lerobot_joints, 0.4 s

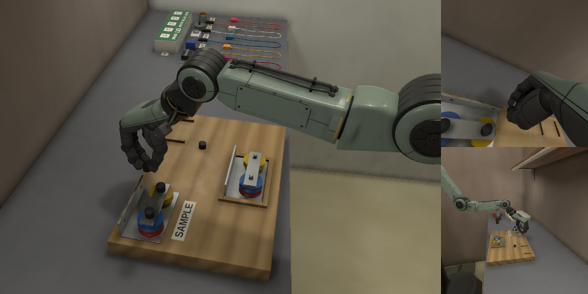R joints 18 24 70 -7 -58 11, 715 -211 89, 0 0 -100, 89 -46 0, 9, tips 19 41 148, 31 69 150, 8 69 150, -13 49 71. Torso joints 791. Base. Camera 543 410 633, 3 -78 -62, -100 -6 3
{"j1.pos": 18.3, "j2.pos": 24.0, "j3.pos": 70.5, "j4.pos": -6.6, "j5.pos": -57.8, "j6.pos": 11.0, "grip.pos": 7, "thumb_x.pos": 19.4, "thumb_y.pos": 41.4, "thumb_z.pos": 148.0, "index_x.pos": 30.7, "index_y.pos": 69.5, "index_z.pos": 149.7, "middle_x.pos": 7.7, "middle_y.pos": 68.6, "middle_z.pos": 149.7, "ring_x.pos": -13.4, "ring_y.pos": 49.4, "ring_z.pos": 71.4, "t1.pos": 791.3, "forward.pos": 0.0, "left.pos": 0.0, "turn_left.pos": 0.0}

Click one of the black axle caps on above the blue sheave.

{"j1.pos": 17.9, "j2.pos": 13.6, "j3.pos": 91.9, "j4.pos": -13.3, "j5.pos": -71.1, "j6.pos": 21.5, "grip.pos": 0, "thumb_x.pos": 20.4, "thumb_y.pos": 51.0, "thumb_z.pos": 145.2, "index_x.pos": 29.6, "index_y.pos": 63.6, "index_z.pos": 147.9, "middle_x.pos": 7.4, "middle_y.pos": 65.3, "middle_z.pos": 147.5, "ring_x.pos": -13.5, "ring_y.pos": 50.9, "ring_z.pos": 67.5, "t1.pos": 791.2, "forward.pos": -0.1, "left.pos": 0.0, "turn_left.pos": 0.0}
